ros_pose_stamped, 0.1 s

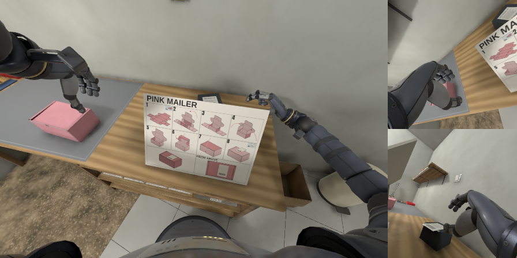R 572 -264 161, 40 82 -41, 43 23 87, 39, tips 15 20 125, 24 74 125, 6 74 125, -10 41 66, -21 39 59. L 440 269 324, 2 17 -99, -100 9 0, 51, tips 15 -14 124, 21 -80 125, 4 -80 125, -12 -80 121, -28 -82 109. Base. Head -3 52. Camera 126 -3 578, 62 -3 -78, -5 -100 0
right_pose: {position: {x: 0.5724, y: -0.2638, z: 0.1615}, orientation: {x: 0.306, y: 0.783, z: 0.540, w: 0.041}}
right_gripper: {position: 0.0391}
right_thumb: {thumb_x: 0.0149, thumb_y: 0.0195, thumb_z: 0.1249}
right_index: {index_x: 0.0238, index_y: 0.0737, index_z: 0.1253}
right_middle: {middle_x: 0.0061, middle_y: 0.0736, middle_z: 0.1252}
right_ring: {ring_x: -0.0103, ring_y: 0.0406, ring_z: 0.0659}
right_little: {little_x: -0.0213, little_y: 0.0393, little_z: 0.0592}
left_pose: {position: {x: 0.4403, y: 0.2691, z: 0.3236}, orientation: {x: -0.672, y: 0.735, z: 0.058, w: 0.064}}
left_gripper: {position: 0.0507}
left_thumb: {thumb_x: 0.0152, thumb_y: -0.0140, thumb_z: 0.1244}
left_index: {index_x: 0.0211, index_y: -0.0798, index_z: 0.1252}
left_middle: {middle_x: 0.0044, middle_y: -0.0797, middle_z: 0.1251}
left_ring: {ring_x: -0.0122, ring_y: -0.0801, ring_z: 0.1213}
left_little: {little_x: -0.0278, little_y: -0.0821, little_z: 0.1090}
base: {forward: 0.0000, left: 0.0000, turn_left: 0.000}
head: {pan: -0.045, tilt: 0.901}

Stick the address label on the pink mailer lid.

right_pose: {position: {x: 0.5901, y: -0.2285, z: 0.1413}, orientation: {x: 0.303, y: 0.784, z: 0.540, w: 0.040}}
right_thumb: {thumb_x: 0.0150, thumb_y: 0.0195, thumb_z: 0.1249}
right_index: {index_x: 0.0238, index_y: 0.0739, index_z: 0.1258}
right_middle: {middle_x: 0.0061, middle_y: 0.0735, middle_z: 0.1258}
right_ring: {ring_x: -0.0103, ring_y: 0.0407, ring_z: 0.0660}
right_little: {little_x: -0.0206, little_y: 0.0394, little_z: 0.0585}
left_pose: {position: {x: 0.4401, y: 0.2691, z: 0.3237}, orientation: {x: -0.672, y: 0.735, z: 0.058, w: 0.064}}
left_gripper: {position: 0.0511}
left_thumb: {thumb_x: 0.0154, thumb_y: -0.0134, thumb_z: 0.1246}
left_middle: {middle_x: 0.0045, middle_y: -0.0799, middle_z: 0.1246}
left_ring: {ring_x: -0.0122, ring_y: -0.0802, ring_z: 0.1213}
left_little: {little_x: -0.0277, little_y: -0.0822, little_z: 0.1089}
